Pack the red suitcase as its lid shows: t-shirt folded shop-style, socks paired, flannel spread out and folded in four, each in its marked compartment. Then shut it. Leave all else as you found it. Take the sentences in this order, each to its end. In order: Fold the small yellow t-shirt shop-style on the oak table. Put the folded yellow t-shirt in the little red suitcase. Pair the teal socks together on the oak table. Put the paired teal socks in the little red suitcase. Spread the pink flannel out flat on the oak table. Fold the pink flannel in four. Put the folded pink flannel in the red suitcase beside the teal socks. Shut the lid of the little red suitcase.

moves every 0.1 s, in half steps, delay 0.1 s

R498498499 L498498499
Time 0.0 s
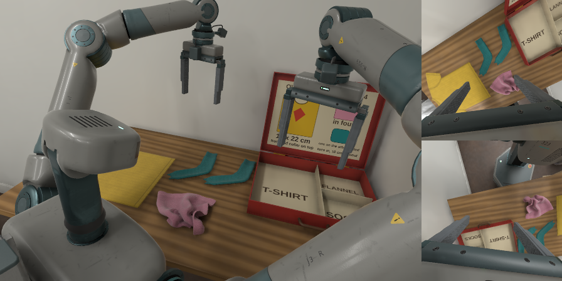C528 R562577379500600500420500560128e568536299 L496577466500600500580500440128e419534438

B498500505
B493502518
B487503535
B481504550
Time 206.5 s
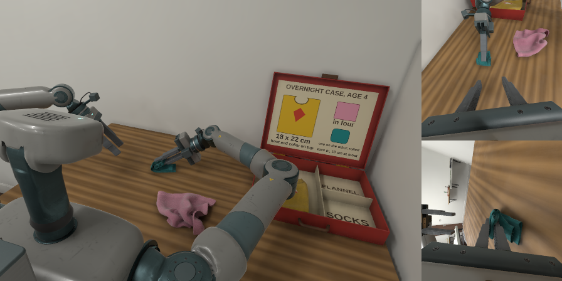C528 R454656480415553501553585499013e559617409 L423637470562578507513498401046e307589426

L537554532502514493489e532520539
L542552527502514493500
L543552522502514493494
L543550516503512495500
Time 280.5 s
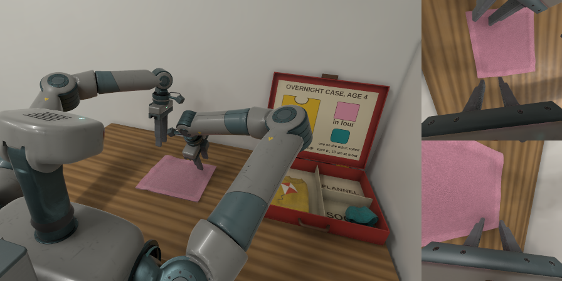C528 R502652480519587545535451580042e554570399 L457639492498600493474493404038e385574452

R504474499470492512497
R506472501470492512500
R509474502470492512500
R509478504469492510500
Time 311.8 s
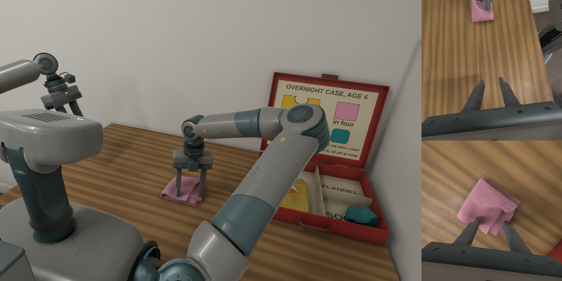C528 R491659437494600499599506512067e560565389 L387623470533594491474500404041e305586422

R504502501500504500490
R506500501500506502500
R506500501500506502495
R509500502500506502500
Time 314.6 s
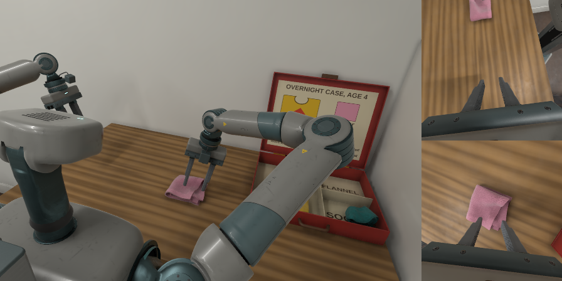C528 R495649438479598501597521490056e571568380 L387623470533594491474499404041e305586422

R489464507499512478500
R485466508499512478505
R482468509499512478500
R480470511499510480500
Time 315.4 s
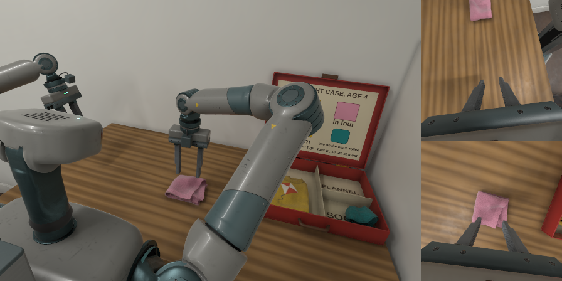C528 R489639442500600500598500480061e551552386 L387623470533594491474499404041e305586422

R500498498500500500500
R501498498
hold
R501498498500498500497
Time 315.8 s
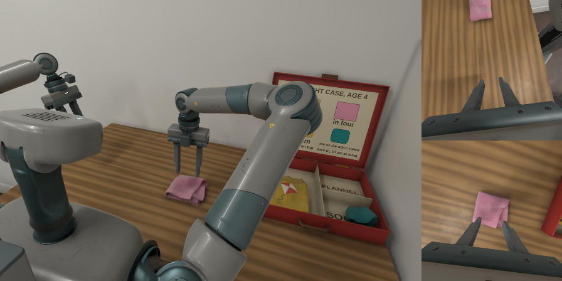C528 R489639442500600500598500480061e551552386 L387623470533594491474499404041e305586422

R502502493500486500500
R501504487501472498496
R502508481501462498500
R501508477501458498500
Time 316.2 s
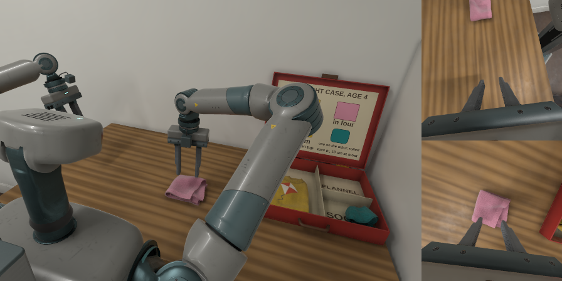C528 R489639441501600500599499490054e552553386 L387623470533594491474499404041e305586422

R502510475501458498500
R504512474501458498495
R502514475501458498500e512510499
R502516475501458498497
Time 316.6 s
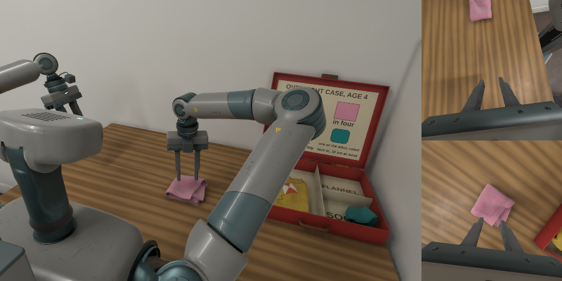C528 R489641437502600502599498515049e554555386 L387623470533594491474499404041e305586422

R502516475501458498500
R503518477501458498497
R501520479501458498500
R502520483501458498497
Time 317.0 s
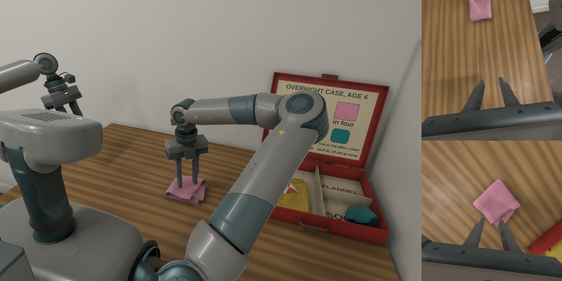C528 R489645433503600503591496540043e556557386 L387623470533594491474499404041e305586422

R501522485501458498500
R501522487501458498497
R502520491501460498500e506516509
R502520493501460498497
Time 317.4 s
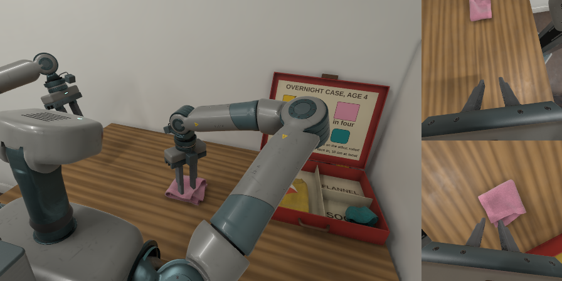C528 R489649431504600505578494562037e559561387 L387623470533594491474499404041e305586422

R501520496501458498500
R501522498501458498497
R501520498501458498500
R501520498501460498500
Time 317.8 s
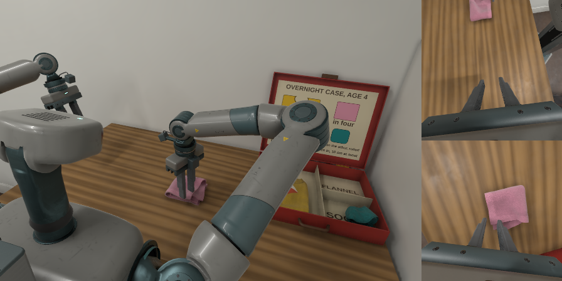C528 R489653431504600507560492580031e560564389 L387623470533594491474499404041e305586422

R501516498501466498500
R500514498501474498500
hold
R500504498
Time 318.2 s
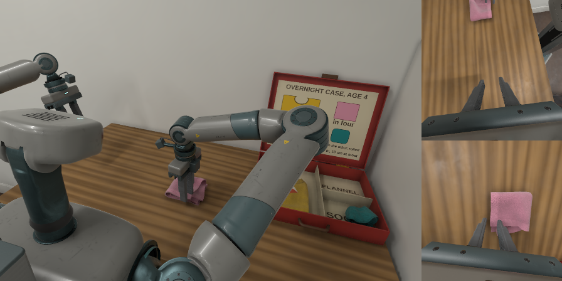C528 R489656430504600508542491590031e561567390 L387623470533594491474499404041e305586422

hold
hold
R501504498
R502510500
R502516500
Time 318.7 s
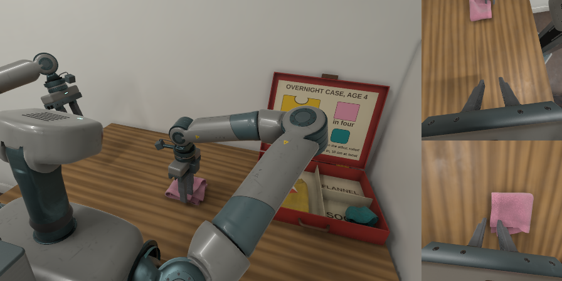C528 R489656430504600508542490590031e561568391 L387623470533594491474499404041e305586422

R502516500500500500495
R502510500e499502502
R502504501502500500495
R503500503504500499500
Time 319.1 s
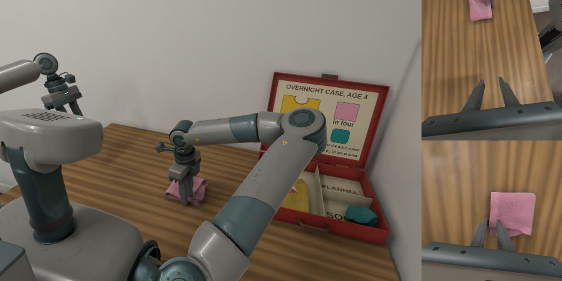C528 R489659431505600509542490590021e561568391 L387623470533594490474499404041e305586422

R503500503506500499493
R503500505506500499500
R503500505506500499496
R505500505507500496500
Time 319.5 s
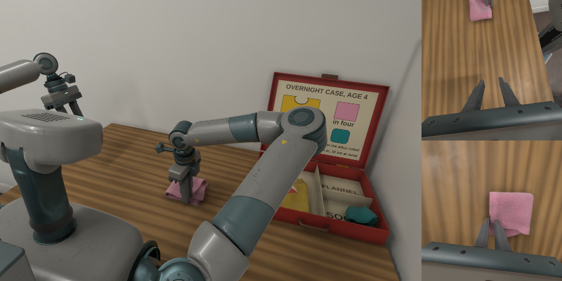C528 R490659432506599512542487590012e560568391 L387623470533594491474500404041e305586422

R505498505509500496494
R505498505513500495494
R503498505515500494500
R503500503513500495500
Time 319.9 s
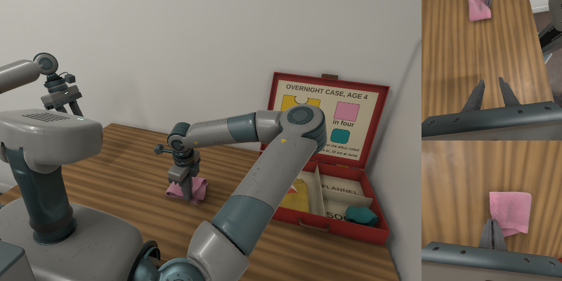C528 R490659433508598517541481589004e560567391 L387623470533594491474499404041e305586422

hold
hold
hold
R501494498
R503490497
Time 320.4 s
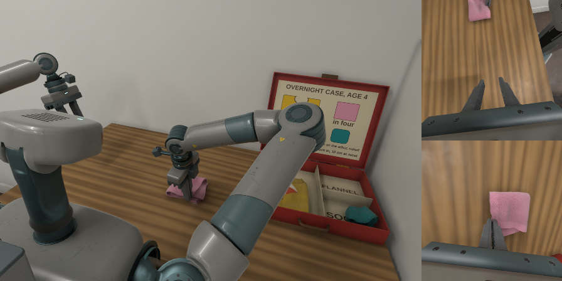C528 R490659434510597522541476588004e559565391 L387623470533594491474499404041e305586422

R504486499
R506486499
R508490500
R512494499
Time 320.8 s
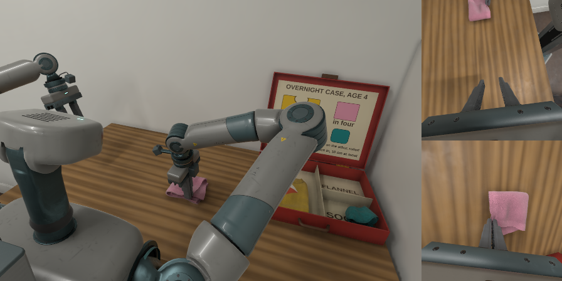C528 R491657434510597522541476588003e560565389 L387623470533594491474499404041e305586422

R515498501
R516500500
R515500501
R515500501
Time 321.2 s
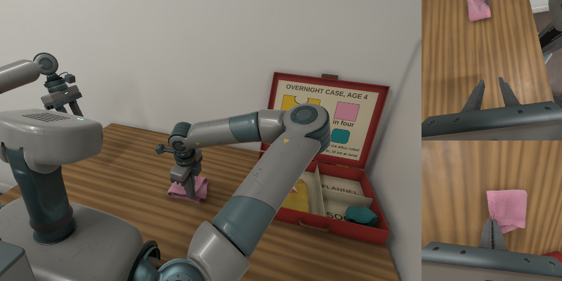C528 R493657434510597522541476588003e562566388 L387623470533594491474499404041e305586422

R515500501
R516500500
R512500499
hold
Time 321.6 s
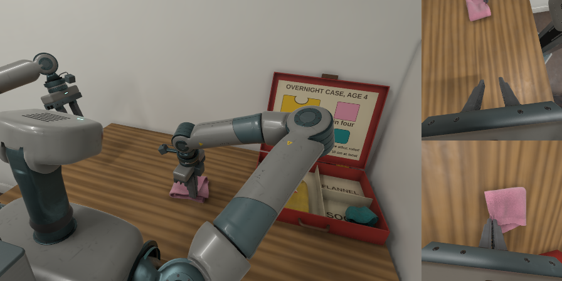C528 R495657434510597522541476588003e563566387 L387623470533594491474499404041e305586422

hold
hold
hold
R499490502
R497482505e492488500
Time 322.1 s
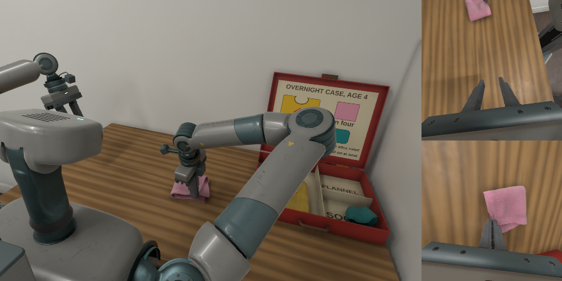C528 R496657435510597522541476588003e564566387 L387623470533594491474499404041e305586422

R496474507
R496472509
R498474509
R500478508
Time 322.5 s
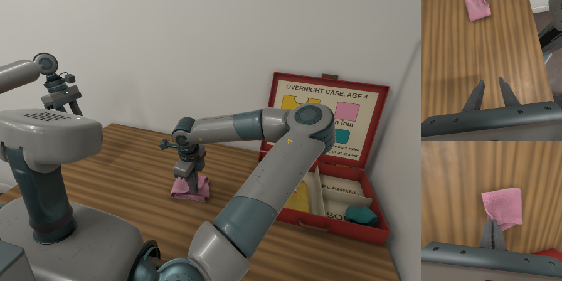C528 R495652436510597522541476588003e562564386 L387623470533594491474499404041e305586422

R500478508
R499480506
R500486502
hold
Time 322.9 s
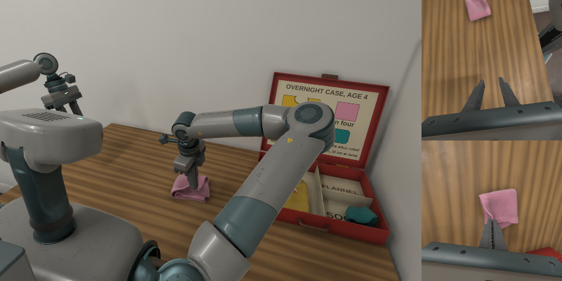C528 R495649438510597522541476588003e562563386 L387623470533594491474499404041e305586422

R502496500
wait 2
R506500501
R513504503
R517506504
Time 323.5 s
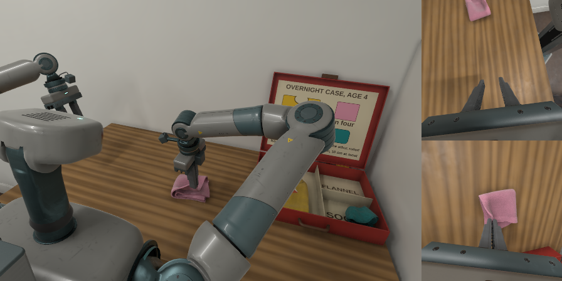C528 R495649438510597522541476588003e562563386 L387623470533594491474499404041e305586422

R517506504
R516508500
R516514496
R515518492
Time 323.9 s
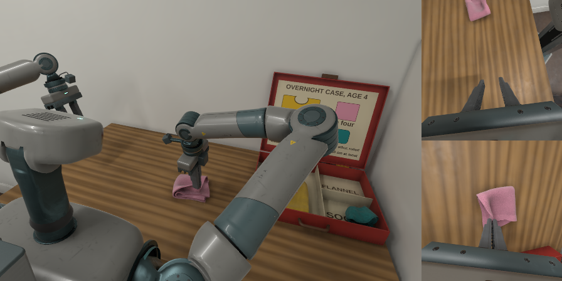C528 R498650439510597522541476588003e564564385 L387623470533594491474499404041e305586422

R512518491
R510516491
R506516490
R504516491
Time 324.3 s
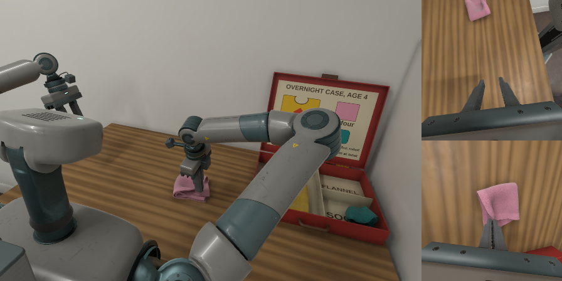C528 R500653438510597522541476588003e566566385 L387623470533594491474499404041e305586422

R504516491
Re500502502
hold
hold
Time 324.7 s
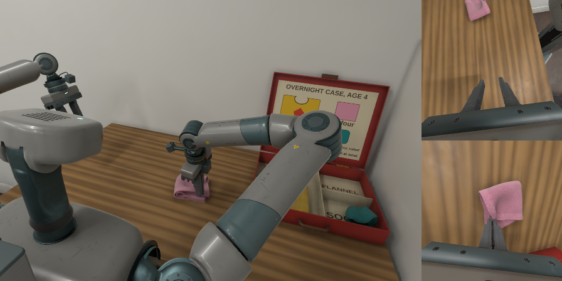C528 R501656437510597522541476588004e567568385 L387623470533594491474499404041e305586422

hold
R498504490493500504504
R494508485485500506511
R494508483480500509500
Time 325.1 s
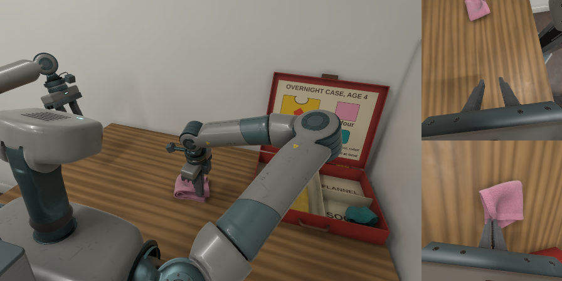C528 R500657436509598520541478588014e567568385 L387623470533594491474499404041e305586422

R494506485476500510512
R494502483476500512500
R494496483478500512506
R496486484483500508500
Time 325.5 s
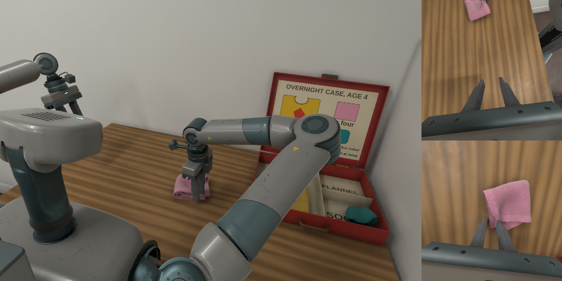C528 R499658434503600506542493590032e568572387 L387623470533594491474499404041e305586422

R497476488
R498464492e496484493
R499456494498502500500e495478489
R501460498499514502500e495480489
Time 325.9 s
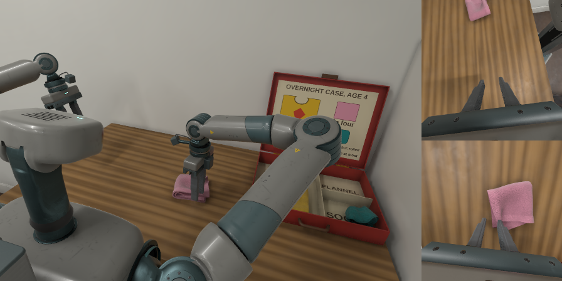C528 R498655432500600500542500591033e568571386 L387623470533594491474499404041e305586422

R504472501499528502500
R507480504499538502500
R509484504499540502500
R510482506499542504500
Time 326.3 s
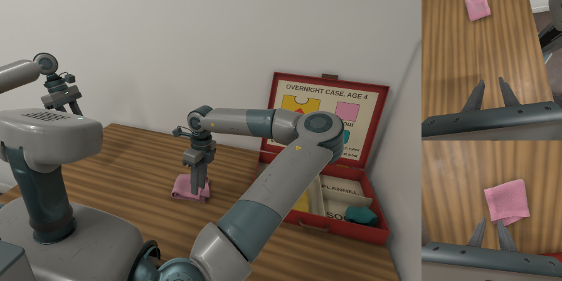C528 R499649432499600499554501584033e568568384 L387623470533594491474500404041e305586422

R510482508499542504500
R511482510499542504500
R511484512499540502500e496488493
R512486514499540502500e496488493
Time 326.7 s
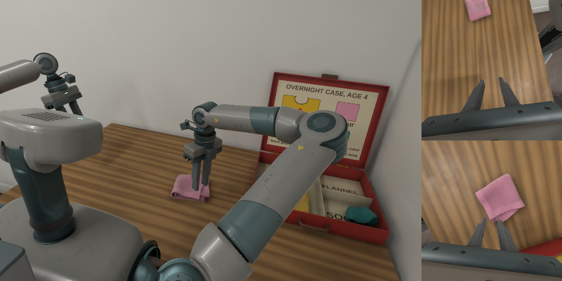C528 R501646434496600499575504566033e568566381 L387623470533594491474499404041e305586422

R513488511499542502500e496488493
R513490511499542502500
R514494513499542502500
R514496515499542502500
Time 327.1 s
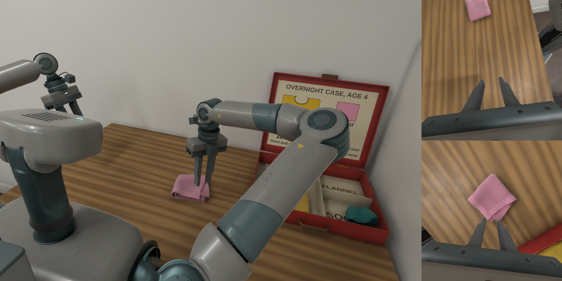C528 R503644437494600499589506545033e568564380 L387623470533594491474500404041e305586422

R512498516499542504500
R512498516499540504500
R512502514499540502500
R512502514499540502500
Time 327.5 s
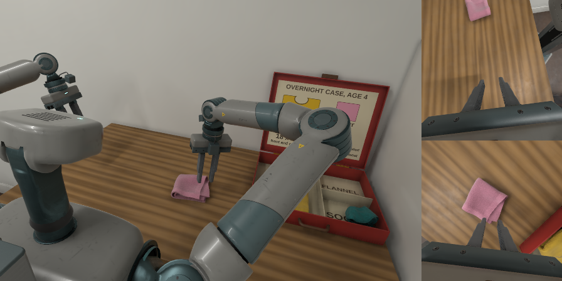C528 R504644440492600499597508524033e568564379 L387623470533594491474499404041e305586422

R510502514499542502500
R509504512499542502500e495492497
R508504508499540502500
R505502505500528502500
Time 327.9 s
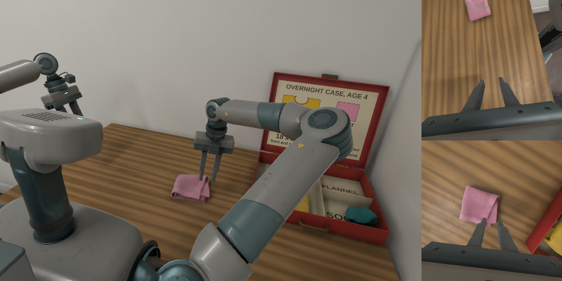C528 R506645443490600500599510495033e568562379 L387623470533594491474499404041e305586422

R502500501500514502500
hold
hold
R502506500500494500500
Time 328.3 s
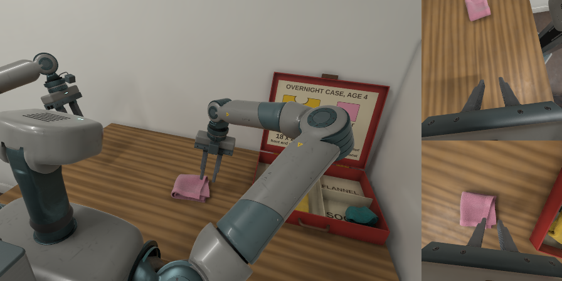C528 R507645443489599501598511486033e568562378 L387623470533594491474499404041e305586422

R502512501500490500500
R502520501500488502500
R501524504500488502500
R500530502500488502500
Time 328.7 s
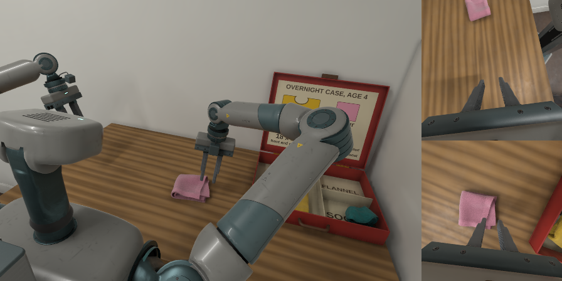C528 R507648444489599500599511491033e569565380 L387623470533594491474499404041e305586422

R500530502500488500500
R500532500500488500500
R500532500500490500500
R502530500
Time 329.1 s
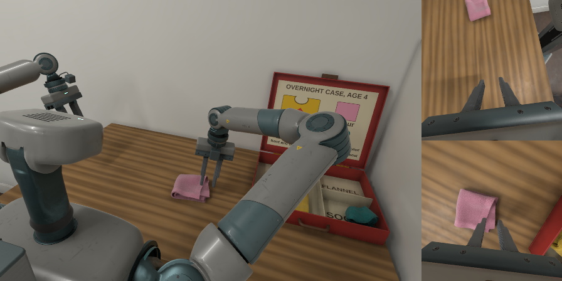C528 R507653444489599499599511499033e569568382 L387623470533594491474499404041e305586422

R501530498
R501526498
R500520498502500501497
R500512498
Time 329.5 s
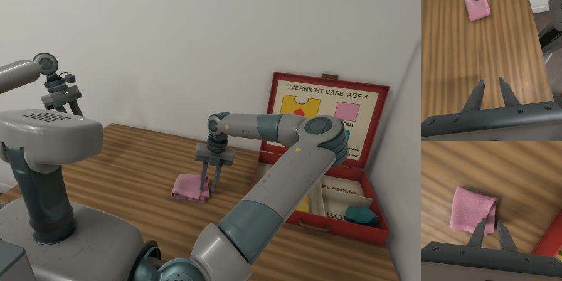C528 R507658445489599499599511500033e569570383 L387623470533594491474499404041e305586422

R497506497501500504496
R497502497499500504500
R495500497499500504492
R496500499499500506500
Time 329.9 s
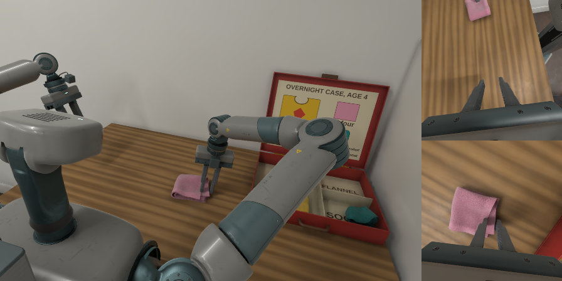C528 R506659444486599500599514501019e571571383 L387623470533594491474500404041e305586422

R496500499499500506497
R496500499500500508500
R493500498500500508495
R493500498500500510500e507508496
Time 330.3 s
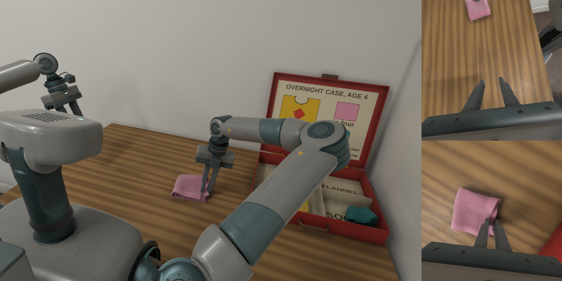C528 R505659445482598499598518501011e572573383 L387623470533594491474500404041e305586422

R493500498500500510495
R493500498500500510495
R491500498
hold
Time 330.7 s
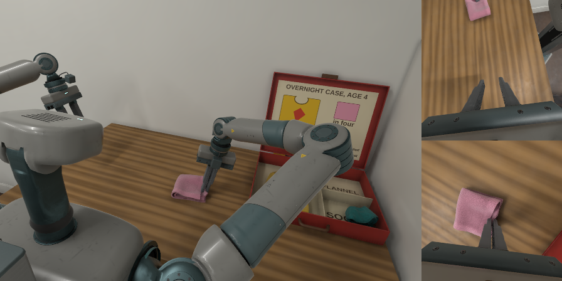C528 R504659444477597499597523501004e574574382 L387623470533594491474499404041e305586422

R496500499500500502500
hold
hold
hold
R495484497499502496500
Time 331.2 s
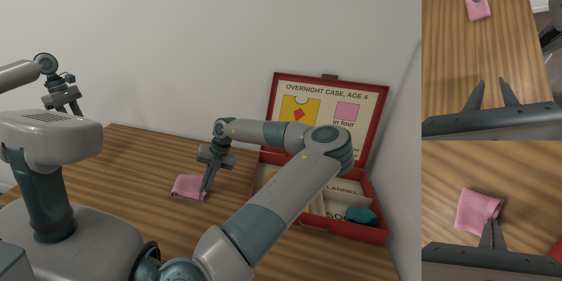C528 R503659445476597500597524501004e574575382 L387623470533594491474499404041e305586422

R489468497500504490500
R481454498499504488500
R475450500499504486500
R471452499499506486500
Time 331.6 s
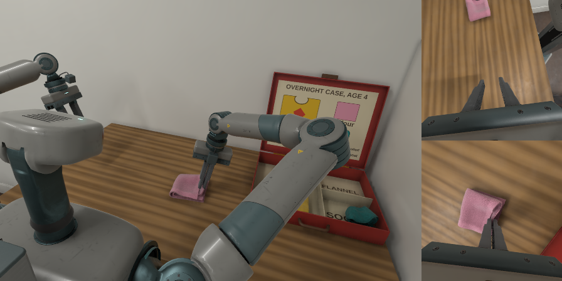C528 R501654445481598499598519499004e570571382 L387623470533594491474499404041e305586422

R467454500499506486500
R461456499499504486500
R457458500499504486500
R453464501499504486500
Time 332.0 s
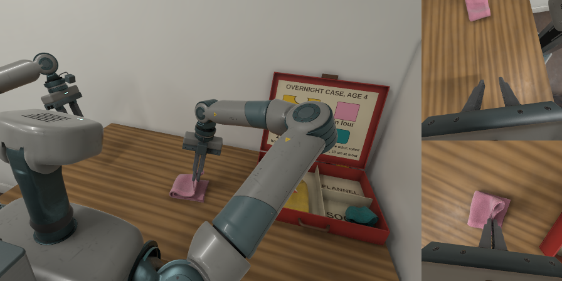C528 R495646445489599499599511495004e562563385 L387623470533594491474499404041e305586422

R453468501499504488500
R467478500500504492500
hold
hold
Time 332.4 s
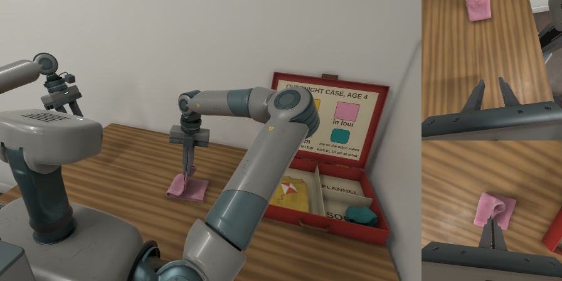C528 R487642445496600498600504493004e552556389 L387623470533594491474499404041e305586422

hold
hold
hold
R481492498499502496500
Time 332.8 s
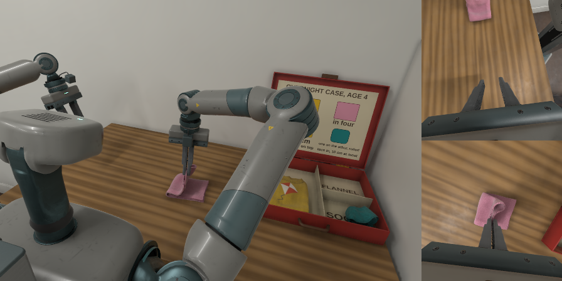C528 R488642445496600499600504493004e551556389 L387623470533594491474499404041e305586422

R461486499500502490500e443476520
R445482501499504486500e422468527
R440486500499504486500
R440492500499504486500
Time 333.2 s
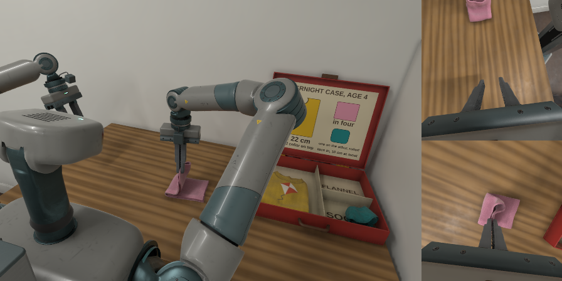C528 R481639446502600498600498491004e543552392 L387623470533594491474499404041e305586422

R442496500499504486500
R442502500501506485500
R442506500501506487500
R445512501501504487500
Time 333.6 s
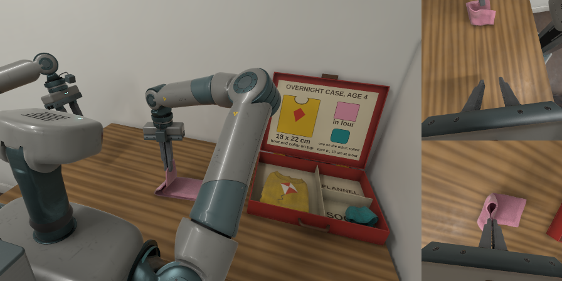C528 R470639446511599497599489488004e529549397 L387623470533594490474499404041e305586422

R447516501499504488500
R451522502499504486500
R452526499499506486500
R457530500499504486500
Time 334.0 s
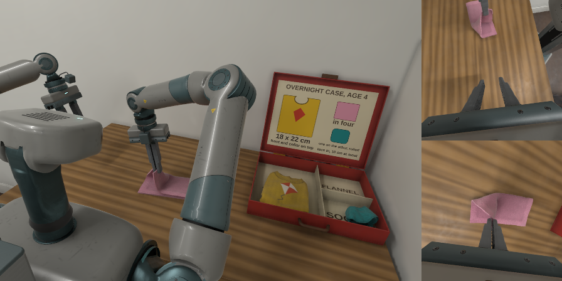C528 R461643447519598496597481486004e515549401 L387623470533594491474499404041e305585422

R463534499499504488500
R469538499499504488500
R473540498499506488500
R477542499501506485500e431524519
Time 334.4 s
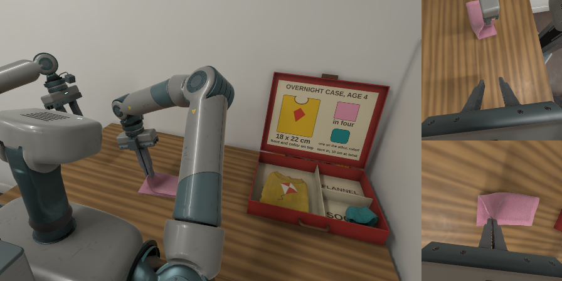C528 R454649447526596494595473483004e503552405 L387623470533594491474499404041e305585422

R481540498501504485500e436524518
R489528499e456518513
Re480512509
hold
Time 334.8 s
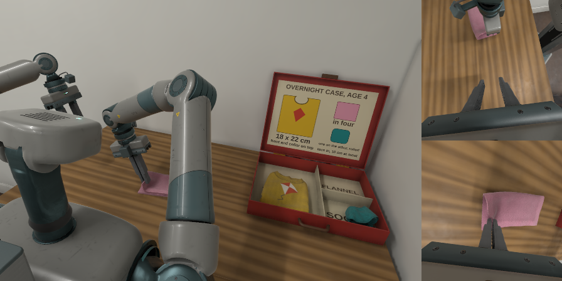C528 R451656447534594493592466481004e492555408 L387623470533594491474500404041e305585422

hold
hold
R498508499501498514500
R494518499505496528500
